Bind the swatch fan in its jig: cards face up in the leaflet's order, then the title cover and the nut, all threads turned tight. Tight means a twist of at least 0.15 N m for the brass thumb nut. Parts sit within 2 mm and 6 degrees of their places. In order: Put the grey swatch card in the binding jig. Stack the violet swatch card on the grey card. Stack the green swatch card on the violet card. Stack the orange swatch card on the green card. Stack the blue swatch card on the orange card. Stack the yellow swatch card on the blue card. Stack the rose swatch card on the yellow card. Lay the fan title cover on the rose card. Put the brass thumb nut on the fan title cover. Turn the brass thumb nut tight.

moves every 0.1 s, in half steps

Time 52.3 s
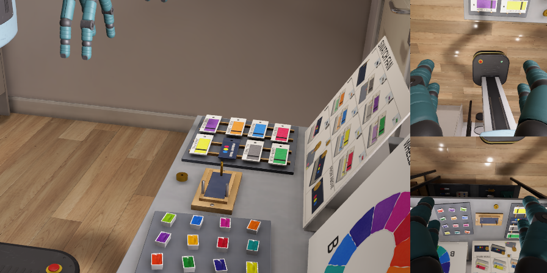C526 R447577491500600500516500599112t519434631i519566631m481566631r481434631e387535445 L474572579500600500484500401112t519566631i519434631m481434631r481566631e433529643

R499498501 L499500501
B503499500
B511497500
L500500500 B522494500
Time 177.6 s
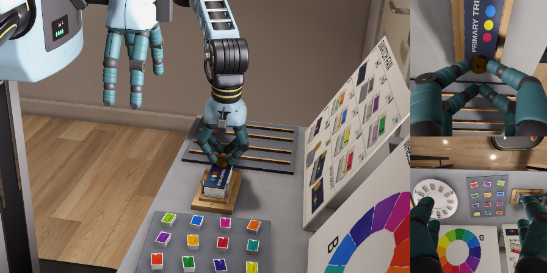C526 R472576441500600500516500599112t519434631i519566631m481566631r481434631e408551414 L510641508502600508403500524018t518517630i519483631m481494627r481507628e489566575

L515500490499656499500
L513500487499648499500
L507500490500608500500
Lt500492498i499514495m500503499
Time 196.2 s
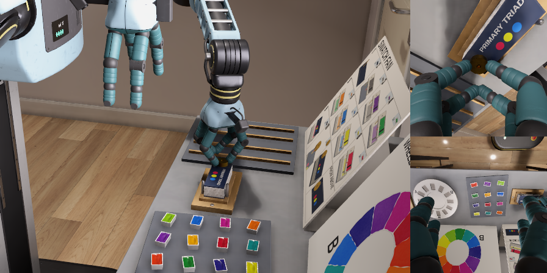C526 R473576441500600500516500599112t519434631i519566631m481566631r481434631e408551414 L507641508496600508408500461016t519516629i519484630m481495626r481505626e489565575

L501498504499534499500i503544464
Li503544464
Li503544464
Li503544464
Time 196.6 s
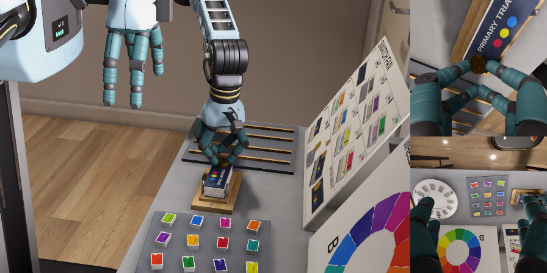C526 R472576441500600500516500599112t519434631i519566631m481566631r481434631e408551414 L508641509498600508404500472016t519516629i519484630m481495626r481505626e489565575

Li503544464
Li503544464
L500498503500512500500i503544464
L503498503500532500500i503544464
L503498503500538500500i503544464
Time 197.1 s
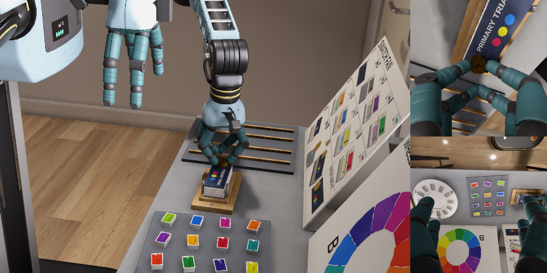C526 R472576441500600500516500599112t519434631i519566631m481566631r481434631e408551414 L508641509499600509402500481016t519516629i519484630m481495626r481505626e489565575

L503498503500530500500i503544464
L500498503i503544464
Li503544464
Li503544464
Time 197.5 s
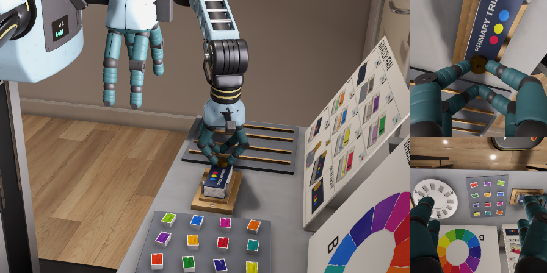C526 R472576441500600500516500599112t519434631i519566631m481566631r481434631e408551414 L509641509499600509400500490016t519516629i519484630m481495626r481505626e489565575

Li503544464
L497498503500504500500i503544464
L500498503500520500500i503544464
L503498503500536500500i503544464
L503498503499536501500i503544464
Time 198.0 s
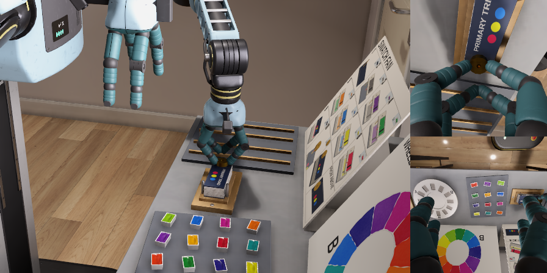C526 R473576441500600500516500599112t519434631i519566631m481566631r481434631e408551414 L509641509500600509400500501016t519516629i519484630m481495626r481505626e489565575

Li503544464
Li503544464
Li504544464
Li504544464
Li504544464
Lt500485494i502526486m500517489r500483489
Lt499500500i500501500m500501500r500501500
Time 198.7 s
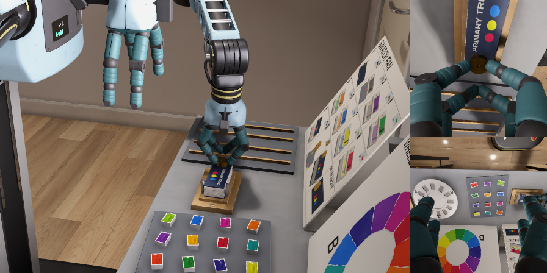C526 R473576441500600500516500599112t519434631i519566631m481566631r481434631e408551414 L510641509500600509400500507016t519516629i519484630m481495626r481505626e489565575

Lt500502500i500498500m500498500r500502500
Lt500504500i500496500m500496500r500504500
Lt500507501i500494500m500489502r500510502
L499500501t500508501i500494500m500487503r500513503
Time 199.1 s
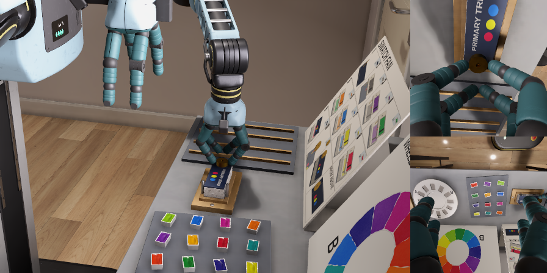C526 R472576441500600500516500599112t519434631i519566631m481566631r481434631e408551414 L509641509500600509400500508026t519521630i519479630m481491627r481510627e489565575

Lt500504501m500487504r500513504
Lm500490503r500509503
L499490501t500505501i500495501m500488502r500511502
L499474501t500505500
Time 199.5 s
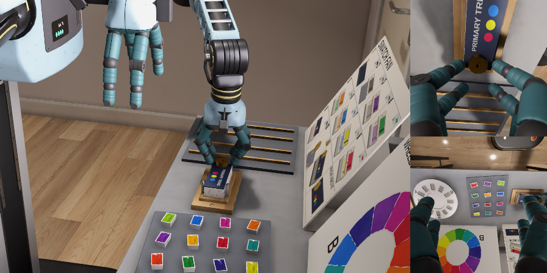C526 R472576441500600500516500599112t519434631i519566631m481566631r481434631e408551414 L509641509500600509400499508036t519526631i519474631m481477630r481523631e489565575

L497450503499500499500
L494426506497500500500i500498500
L488406516494500500500r500502500
L476394527493500502500
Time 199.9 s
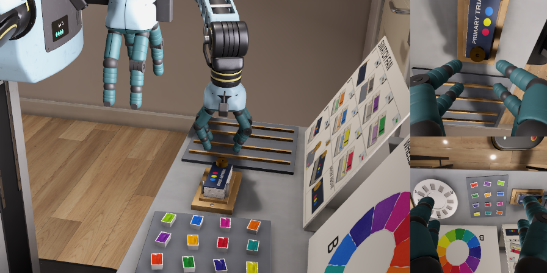C526 R472576441500600500516500599112t519434631i519566631m481566631r481434631e408551414 L509631509501600507400500508043t519530631i519471631m481471631r481529631e490560578

L464392540493500502500i500499500
L454396550493500502500
L453410552493500502500
L458430546493500502500
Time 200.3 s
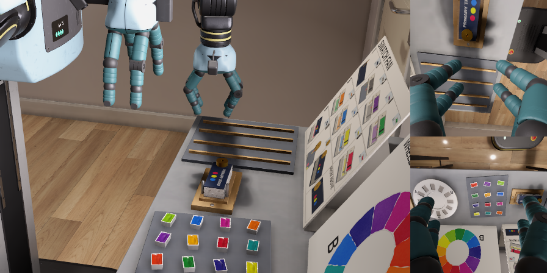C526 R472576441500600500516500599112t519434631i519566631m481566631r481434631e408551414 L503614516501600502400501508044t519530631i519470631m481471631r481530631e491551590

L469454534
hold
hold
hold
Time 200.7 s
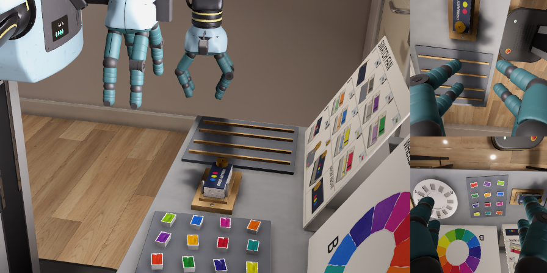C526 R472576441500600500516500599112t519434631i519566631m481566631r481434631e408551414 L499609519501600500400501508044t519530631i519470631m481471631r481530631e490548595

hold
hold
L506512494501494501500t500495500i500505500m500504500r500495500
L512530484503490500500
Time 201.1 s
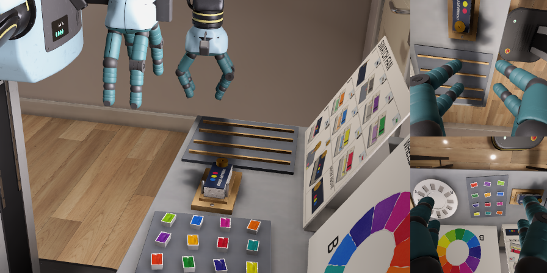C526 R472576441500600500516500599112t519434631i519566631m481566631r481434631e408551414 L500610519500600501400500507040t519528631i519472631m481472631r481528631e490548595

L525556471506484500500t499500500i500501500m500501500r500499500
L532578461507482498500t500492498i500514497m500513497r500487497e499534435
L538598456507480498500t500499500i500502500m500501500r500499500
L536610457507478498500t500492498i500513496m500512497r500488497
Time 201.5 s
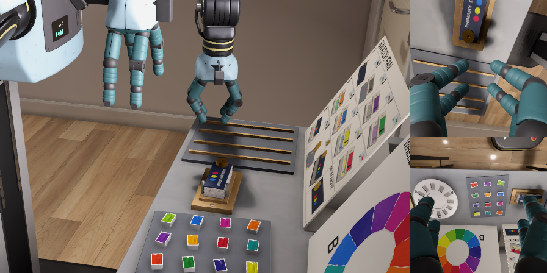C526 R472576441500600500516500599112t519434631i519566631m481566631r481434631e408551414 L505623513499600505400499497028t519523630i519479630m481478630r481521630e490553586

L528606466507478498500t500502501i500495501m500496501r500504501
L518592479506482497500i500495501
L508570489503488497500
L503550497
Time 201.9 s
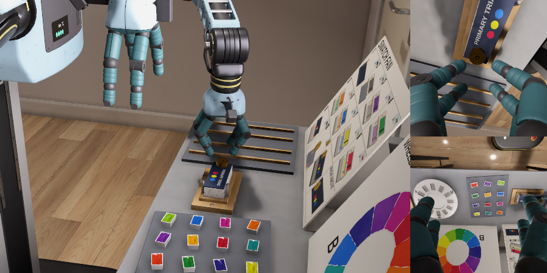C526 R472576441500600500516500599112t519434631i519566631m481566631r481434631e408551414 L508637509498600509401499487032t519524631i519476631m481476631r481524631e489562576

L500532500
L500522503
L499512501
hold
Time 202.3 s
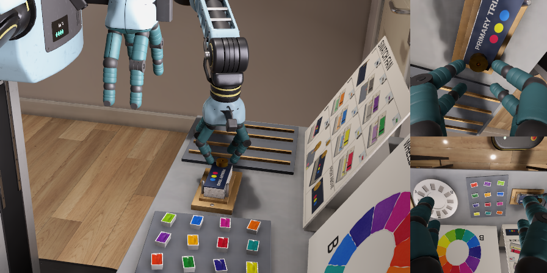C526 R472576441500600500516500599112t519434631i519566631m481566631r481434631e408551414 L508641509499600509401500487033t519525631i519475631m481475631r481525631e489565575

hold
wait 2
L499498501t500496500i500505500m500504500r500495500
hold
Lt500495500i500505500m500504500
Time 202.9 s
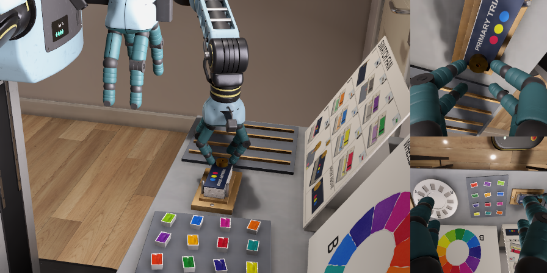C526 R472576441500600500516500599112t519434631i519566631m481566631r481434631e408551414 L508641509499600508401500487028t519522631i519478631m481478631r481522631e489565575

L499500501t500496500i500505500m500504500r500495500
Lt500496500i500504500m500504500r500496500
L499500501i500501500m500504500
Lt500489496i500518493m500516494r500484494
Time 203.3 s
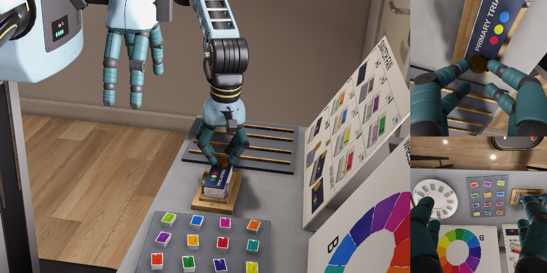C526 R472576441500600500516500599112t519434631i519566631m481566631r481434631e408551414 L509641508499600508401500487021t519518631i519481631m481482631r481517631e489565575

Lt500479490i500533482m500530484r500470483
Lt500471483i500543470m500538473r500462472
Lt500470482i500544467m500530476r500470475
Lt500469481i500546465m500531475r500469475
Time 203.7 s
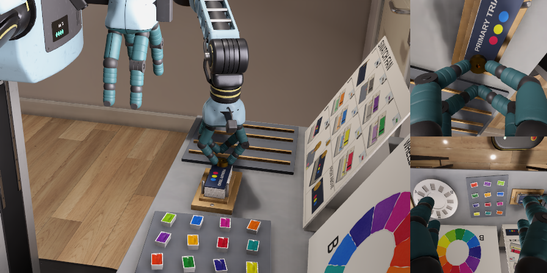C526 R472576441500600500516500599112t519434631i519566631m481566631r481434631e408551414 L508641508499600508401500487016t518515629i519483631m481495626r481504625e489565575

Li500546464
L499500501t500470482
L499502501
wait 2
L503500503500528500500
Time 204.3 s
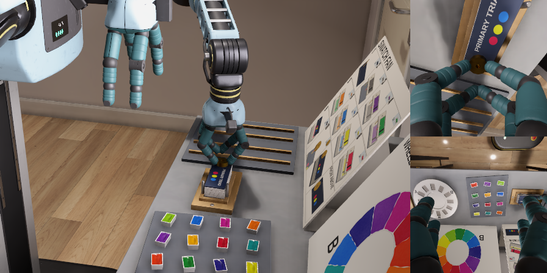C526 R472576441500600500516500599112t519434631i519566631m481566631r481434631e408551414 L508641508499600508401500487016t518515629i519483631m481495626r481504626e489565575

L507500501500554500500
L510500501500568500500
L508500500500564500500
L504500501500544500500
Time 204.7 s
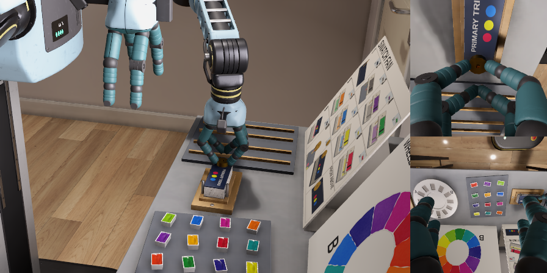C526 R472576441500600500516500599112t519434631i519566631m481566631r481434631e408551414 L510641508502600508401500517016t519515629i519483631m481495626r481504626e489565575

hold
hold
hold
L499500501500504500500
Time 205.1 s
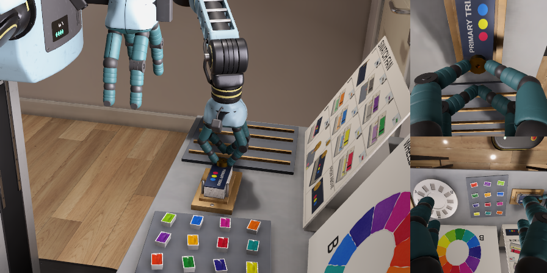C526 R472576441500600500516500599112t519434631i519566631m481566631r481434631e408551414 L510641508502600508404500526016t519515629i519483631m481495626r481504626e489565575

hold
hold
hold
L501500501500520500500
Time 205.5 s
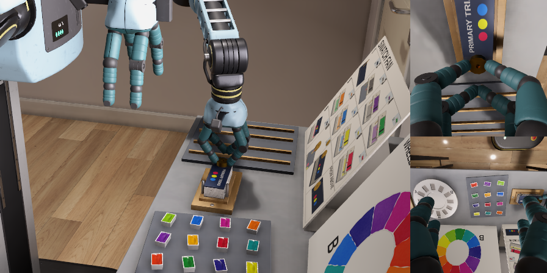C526 R472576441500600500516500599112t519434631i519566631m481566631r481434631e408551414 L510641508502600508404500527016t519515629i519483631m481495626r481504626e489565575

L503500500500536500500
L504500499500544500500
L504500499500542500500
L503500500500530500500
